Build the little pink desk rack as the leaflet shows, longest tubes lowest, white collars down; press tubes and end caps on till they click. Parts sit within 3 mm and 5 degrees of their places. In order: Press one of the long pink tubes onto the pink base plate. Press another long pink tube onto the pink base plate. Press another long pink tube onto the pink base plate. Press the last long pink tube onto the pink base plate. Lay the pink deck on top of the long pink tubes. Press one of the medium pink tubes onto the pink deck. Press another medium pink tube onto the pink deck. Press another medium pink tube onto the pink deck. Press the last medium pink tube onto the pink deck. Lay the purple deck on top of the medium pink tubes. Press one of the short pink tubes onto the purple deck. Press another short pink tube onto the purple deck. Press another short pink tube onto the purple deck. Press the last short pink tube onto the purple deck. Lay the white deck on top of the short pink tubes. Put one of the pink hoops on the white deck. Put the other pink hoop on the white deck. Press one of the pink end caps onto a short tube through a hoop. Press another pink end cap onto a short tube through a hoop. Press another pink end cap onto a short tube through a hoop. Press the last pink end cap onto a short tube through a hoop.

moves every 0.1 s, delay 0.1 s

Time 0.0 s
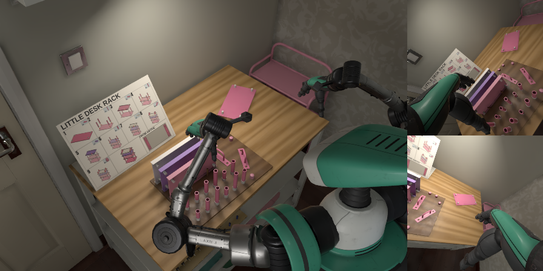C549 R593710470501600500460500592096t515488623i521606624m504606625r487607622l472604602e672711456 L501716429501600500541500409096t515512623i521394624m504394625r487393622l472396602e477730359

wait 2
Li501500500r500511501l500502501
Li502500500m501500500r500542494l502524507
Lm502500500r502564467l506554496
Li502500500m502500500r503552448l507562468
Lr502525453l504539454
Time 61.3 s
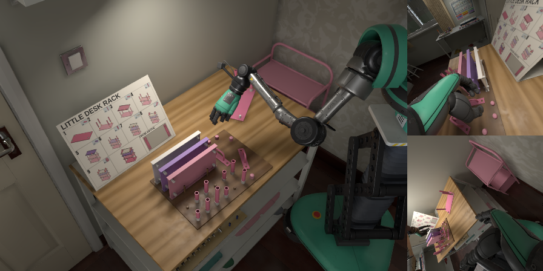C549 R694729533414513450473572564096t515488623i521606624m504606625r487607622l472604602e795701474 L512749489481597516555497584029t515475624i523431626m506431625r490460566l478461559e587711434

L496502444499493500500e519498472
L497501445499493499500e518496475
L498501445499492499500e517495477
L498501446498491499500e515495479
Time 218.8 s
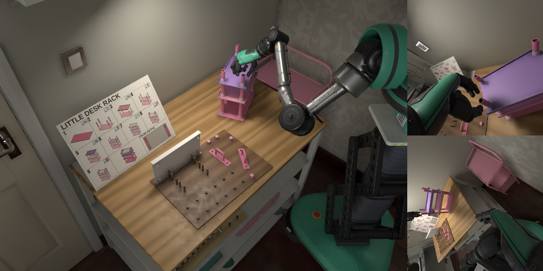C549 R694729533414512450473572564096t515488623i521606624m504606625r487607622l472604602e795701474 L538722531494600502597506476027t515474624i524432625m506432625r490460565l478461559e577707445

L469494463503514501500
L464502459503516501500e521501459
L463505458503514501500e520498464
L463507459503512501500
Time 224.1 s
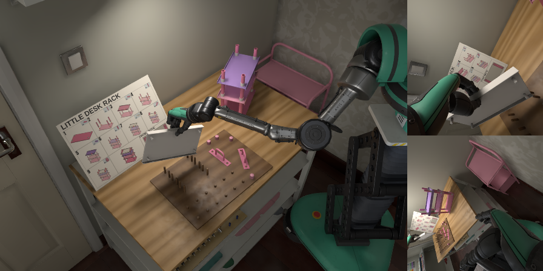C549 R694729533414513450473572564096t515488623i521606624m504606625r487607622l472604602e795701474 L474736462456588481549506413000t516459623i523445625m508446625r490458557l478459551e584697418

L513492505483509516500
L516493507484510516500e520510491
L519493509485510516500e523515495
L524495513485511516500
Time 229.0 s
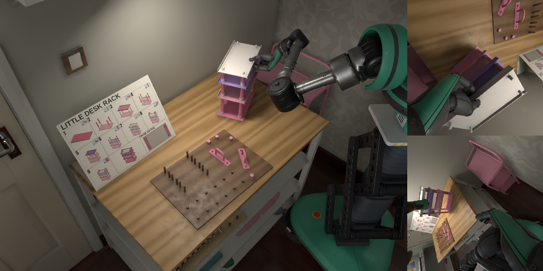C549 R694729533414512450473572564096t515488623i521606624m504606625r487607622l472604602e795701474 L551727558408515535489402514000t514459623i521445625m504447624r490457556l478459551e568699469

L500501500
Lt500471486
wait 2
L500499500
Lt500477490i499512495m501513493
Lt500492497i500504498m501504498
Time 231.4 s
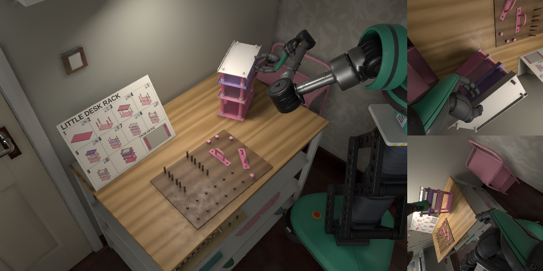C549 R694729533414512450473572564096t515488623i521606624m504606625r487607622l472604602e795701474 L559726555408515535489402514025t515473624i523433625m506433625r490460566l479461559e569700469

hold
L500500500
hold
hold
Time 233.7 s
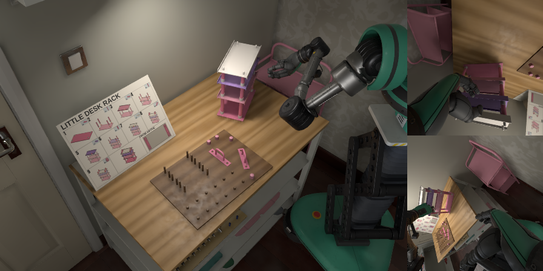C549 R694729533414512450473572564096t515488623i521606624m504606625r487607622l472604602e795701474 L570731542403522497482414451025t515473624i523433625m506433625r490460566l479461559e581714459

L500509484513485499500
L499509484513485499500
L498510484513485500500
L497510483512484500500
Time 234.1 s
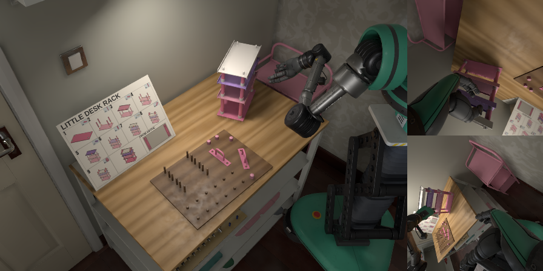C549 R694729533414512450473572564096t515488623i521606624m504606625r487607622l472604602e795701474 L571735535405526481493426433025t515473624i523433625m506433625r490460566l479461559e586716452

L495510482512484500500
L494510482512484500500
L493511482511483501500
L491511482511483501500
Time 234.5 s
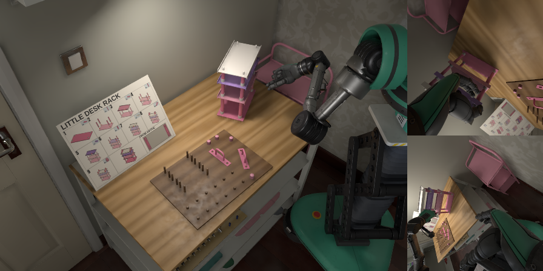C549 R694729533414512450473572564096t515488623i521606624m504606625r487607622l472604602e795701474 L569740527412531465510439422025t515473624i523433625m506433625r490460566l479461559e591718446

L490511482510483501500
L489510482510483501500
L488510481510483501500
L487510481510483501500
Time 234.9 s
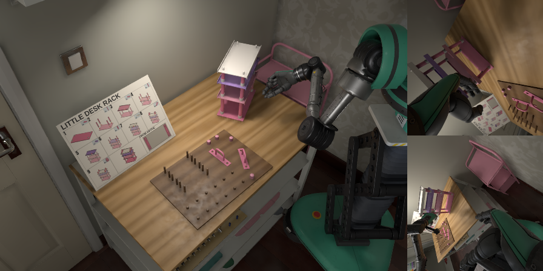C549 R694729533414512450473572564096t515488623i521606624m504606625r487607622l472604602e795701474 L565744519422536449530451418025t515473624i523433625m506433625r490460566l479461559e596719441

L486510482510482501500
L485510482509482501500
L484510482509482501500
L483510482509483501500
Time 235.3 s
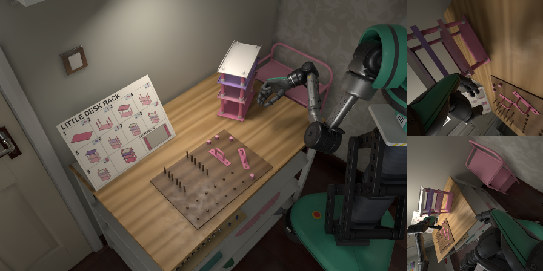C549 R694729533414512450473572564096t515488623i521606624m504606625r487607622l472604602e795701474 L560749510436543437551462423025t515473624i523433625m506433625r490460566l479461559e601721438

L482509482509483501500
L481509481509482501500
L482508482509483501500
L488505489505489501500
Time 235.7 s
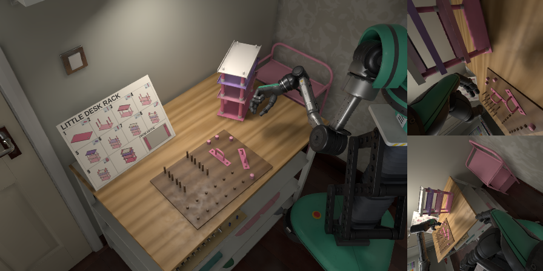C549 R694729533414513450473572564096t515488623i521606624m504606625r487607622l472604602e795701474 L553753502453552429570472434025t515473624i523433625m506433625r490460566l479461559e605722437

hold
hold
L501499501500501500500
hold
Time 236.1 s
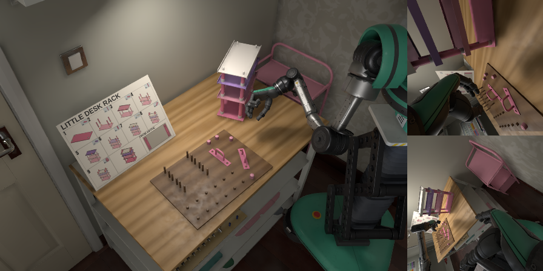C549 R694729533414512450473572564096t515488623i521606624m504606625r487607622l472604602e795701474 L551754500457553427574475438025t515473624i523433625m506433625r490460566l479461559e605722437

L499500499501499500500
L491503493504493500500
L484506486507486501500
L479508482509483501500
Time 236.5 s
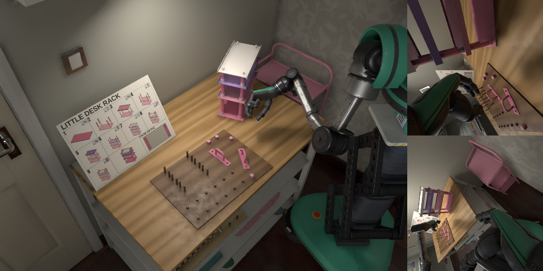C549 R694729533414512450473572564096t515488623i521606624m504606625r487607622l472604602e795701474 L549755499462556427578477441025t515473624i523433625m506433625r490460566l479461559e606723437

L479508482509482501500
L479507483509482501500
L479507484510483502500
L478506484510483502500
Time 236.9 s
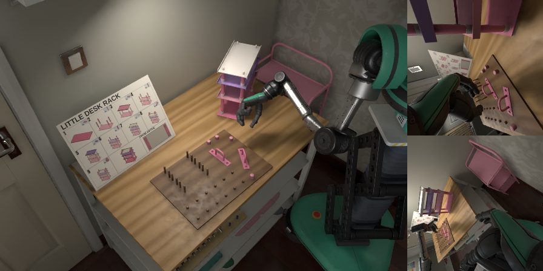C549 R694729533414513450473572564096t515488623i521606624m504606625r487607622l472604602e795701474 L541759491480565427591484461025t515473624i523433625m506433625r490460566l479461559e609724440

L478506484510483502500e497501505
L479506484510483502500e492499503
L479505485510483502500e492498503
L480504485510483503500e492498503
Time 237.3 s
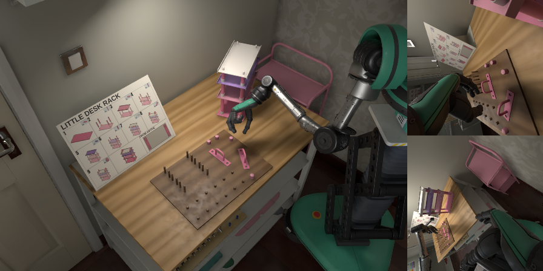C549 R694729533414512450473572564096t515488623i521606624m504606625r487607622l472604602e795701474 L533762485495575434598491482025t515473624i523433625m506433625r490460566l479461559e607724442

L480504486510483503500e495499504
L481505486511484503500e497501506
L481504488511484504500
L483503488511484505500
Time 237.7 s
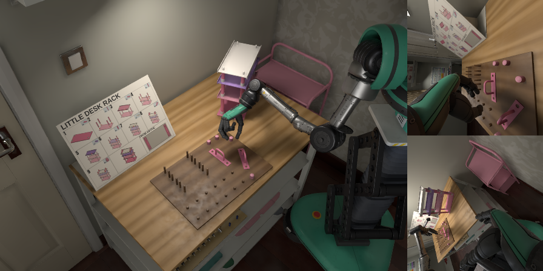C549 R694729533414513450473572564096t515488623i521606624m504606625r487607622l472604602e795701474 L526764480507584447600495505025t515473624i523433625m506433625r490460566l479461559e605724444

L484503488510484505500
L485503489511484505500
L485502490511484506500
L487502490511484507500
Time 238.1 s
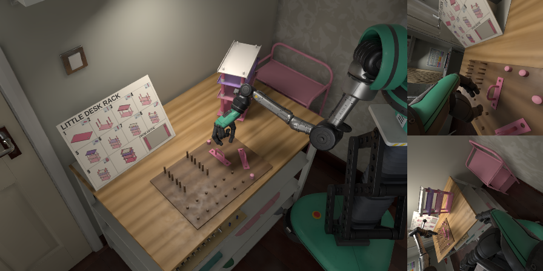C549 R694729533414512450473572564096t515488623i521606624m504606625r487607622l472604602e795701474 L519766476512592463596499528025t515473624i523433625m506433625r490460566l479461559e605725448

L488502491510485507500
L491502492510485508500
L492501493510485508500
L494501494510485509500
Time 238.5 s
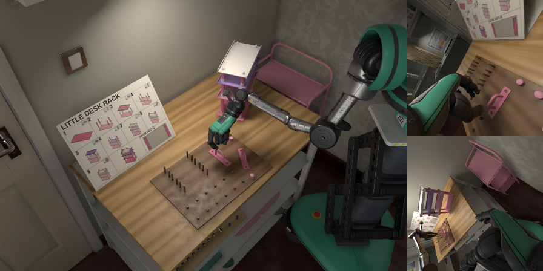C549 R694729533414513450473572564096t515488623i521606624m504606625r487607622l472604602e795701474 L515767473508597479587503549025t515473624i523433625m506433625r490460566l479461559e606726451

L495501495509485509500
L497503497509486509500
L498504498508488509500
L500507499505493506500
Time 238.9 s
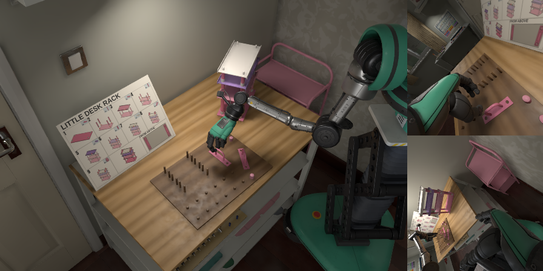C549 R694729533414513450473572564096t515488623i521606624m504606625r487607622l472604602e795701474 L512768472499600493575505566025t515473624i523433625m506433625r490460566l479461559e610727454

L500508499
L500506499500499500500
L500504500
hold
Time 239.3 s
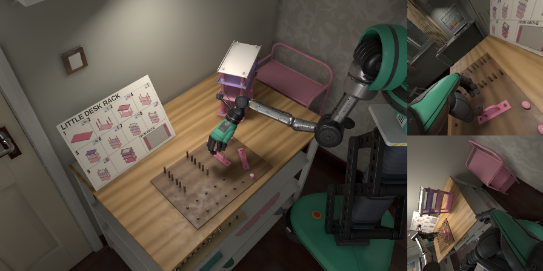C549 R694729533414513450473572564096t515488623i521606624m504606625r487607622l472604602e795701474 L512771472496600496571506570025t515473624i523433625m506433625r490460566l479461559e611728454

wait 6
L499500500
hold
hold
hold
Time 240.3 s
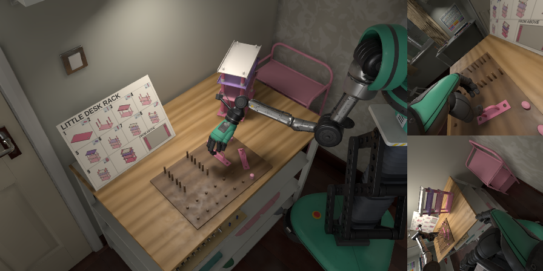C549 R694729533414512450473572564096t515488623i521606624m504606625r487607622l472604602e795701474 L512772472496600496571506570025t515473624i523433625m506433625r490460566l479461559e610727454

L506503506t500499500i500499500
L511508511t501495499i500501500m500502500r500500499l500500499e507501500
L511516511500501500500t500500501i500500501m500500501r500500501l501500500
L506521506t500497500i500501500m500501500r500500499
L503516502t500501501m500501500r500500501l500500501
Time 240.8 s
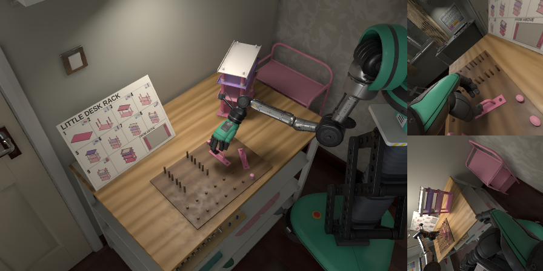C549 R694729533414512450473572564096t515488623i521606624m504606625r487607622l472604602e795701474 L515776475496600496572506569023t515471624i523433625m506433625r490460566l479461559e613728455

Lt500496500i500505500m500505500
Li500504500
L500500500t500496500m501504500
L500500500t500496500i500505500m500505500
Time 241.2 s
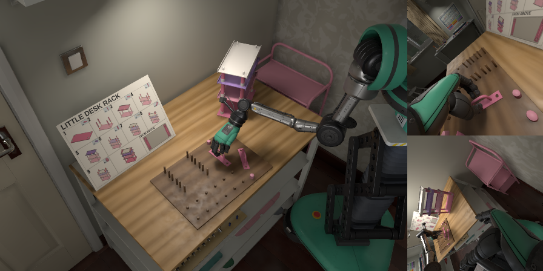C549 R694729533414513450473572564096t515488623i521606624m504606625r487607622l472604602e795701474 L516779476496600496572506569016t515468624i523437625m506438625r490460566l478461560e613728455

Lt500496500m500505500
Lt500496500i500504500m500505500
Lt500496500i500505500m500505500
Lt500496500i500505500m500505500
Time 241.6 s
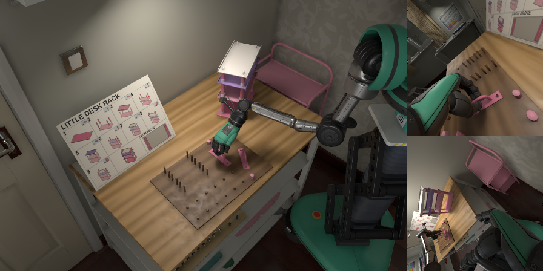C549 R694729533414512450473572564096t515488623i521606624m504606625r487607622l472604602e795701474 L516779476496600496572506569007t515464624i523442625m506443625r490460566l478461560e613728455

Lt500501500i500505500m500500499
Lt500497499i500501499m500502499
Lt500490497i499503499m500504498r500500498l501500498
Lt501484495i499504498m500507498r500500497
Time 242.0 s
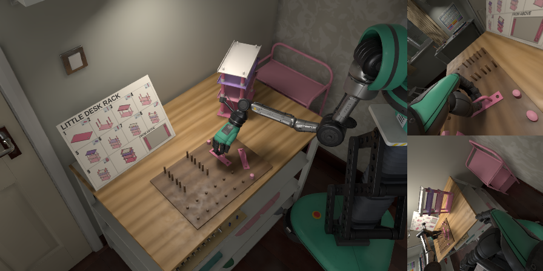C549 R694729533414512450473572564096t515488623i521606624m504606625r487607622l472604602e795701474 L516779476496600496572506569005t515465625i524445625m506444625r490460566l478461560e613728455

L500496500t501484495i499506498m499507497l501500497
L500478500500504500500i499507497m499508496r500500497
L500457501499509500500r500500497l501500497
L501445504499515500500r500500497
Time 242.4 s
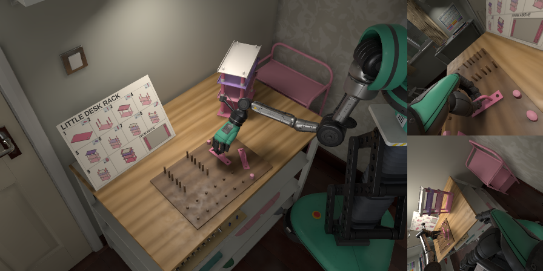C549 R694729533414513450473572564096t515488623i521606624m504606625r487607622l472604602e795701474 L516773476495600496574506566003t515463624i524445625m506445625r490460563l479461557e613728453

L502444507499519499500r500500497l500500498e496497481
L502447510499522499500r500500497l500500498e492496481
L502450514499522499500e489495485
L502454518500522499500r500499497l500499498e487494490
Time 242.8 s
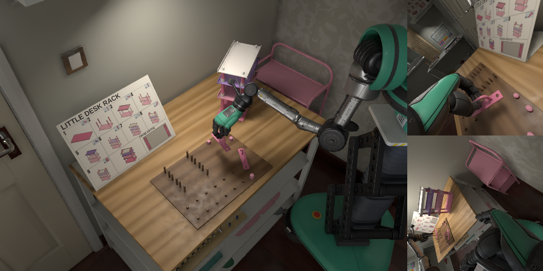C549 R694729533414512450473572564096t515488623i521606624m504606625r487607622l472604602e795701474 L516751479495600496590507544003t515463624i524445625m506445625r491460559l479461554e611726446

L504456522500522499500e485494493
L505459525499522500500e483494496
L506462528499522500500t502485495r499499499l500499499e481494500
L507464531500522499500e479494503
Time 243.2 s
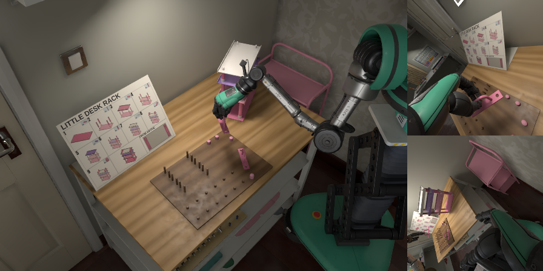C549 R694729533414513450473572564096t515488623i521606624m504606625r487607622l472604602e795701474 L518733488494600496599507514003t515463624i524445625m506445625r491459557l479460552e604724444

L508466534500521499500
L509468537500521500500r500498499l500499499
L510469540500522500500
L512471542500522500500
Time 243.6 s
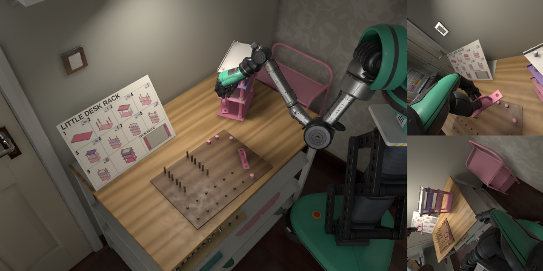C549 R694729533414512450473572564096t515488623i521606624m504606625r487607622l472604602e795701474 L521720502493600498598506484003t516463625i524445625m506445625r490458556l478458551e595721448

L513472544500522500500
L514474546500522499500
L514475548500522499500
L515477549500522500500e476484522
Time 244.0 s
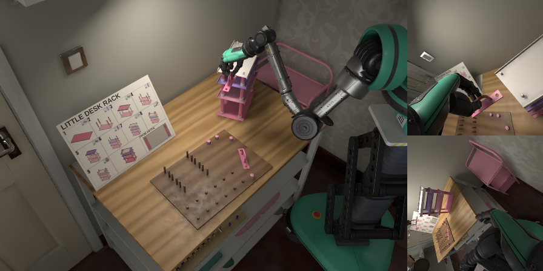C549 R694729533414513450473572564096t515488623i521606624m504606625r487607622l472604602e795701474 L526708521493600499589506454003t516463625i524445625m506445625r490457556l478458551e585716457

L516478550500522500500e477482522
L516480550501522499500
L516481551501521499500
L517483551501521499500
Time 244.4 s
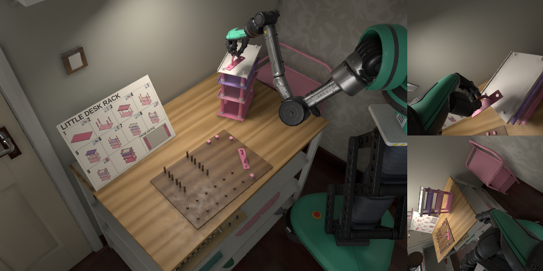C549 R694729533414513450473572564096t515488623i521606624m504606625r487607622l472604602e795701474 L533699541493600501570505429003t516463625i524445625m506445625r490457556l478458551e576708467

L517484551501522500500
L516487549501522499500
L516489548502522499500
L515491546502522499500
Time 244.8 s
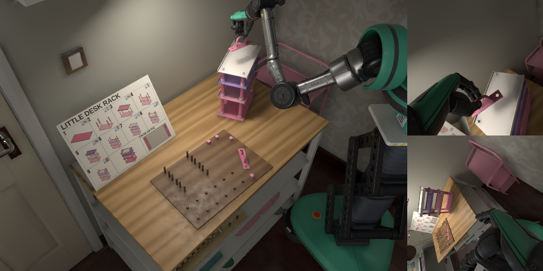C549 R694729533414512450473572564096t515488623i521606624m504606625r487607622l472604602e795701474 L539693561494600502546504411003t516463625i524445625m506445625r490457556l478458551e570700478

L514493543502522499500
L513497540501522499500
L512500537501522499500
L511504533501521498500
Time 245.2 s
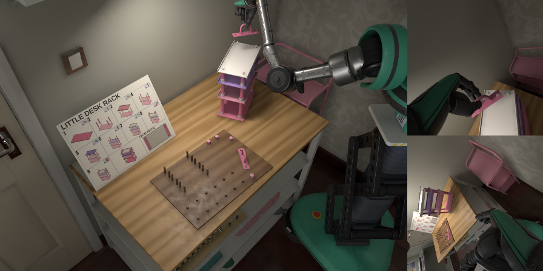C549 R694729533414513450473572564096t515488623i521606624m504606625r487607622l472604602e795701474 L545691578496600504516505401003t516463625i524445625m506445625r490457556l478458551e569692488

L509508528502521498500
L508514523501522499500
L506519518501522499500
L503524512501520499500
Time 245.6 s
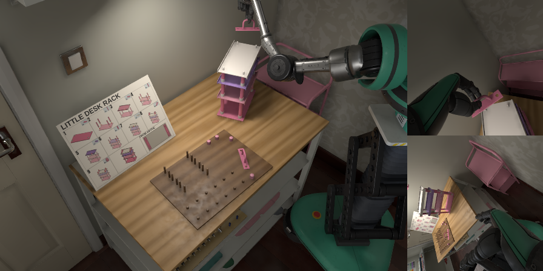C549 R694729533414513450473572564096t515488623i521606624m504606625r487607622l472604602e795701474 L549695589499600505485505401003t516463625i524445625m506445625r490457556l478458551e571688496

L502528507500518499500
L501524504500511499500
L500517501
L500510500
